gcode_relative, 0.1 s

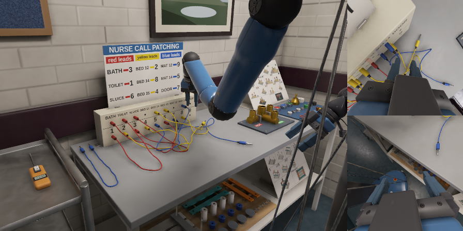R 284 34 882, -6 68 -73, 100 9 0, 94. L 574 433 918, 28 -3 -96, -12 -99 -1, 30. Base. Camera -560 358 1269, 93 14 -35, 15 -99 0

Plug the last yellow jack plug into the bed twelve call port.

T2 G91 G1 X13.6 Y-13.0 Z-13.4 A0.3 B0.6 C-1.2 S29.5
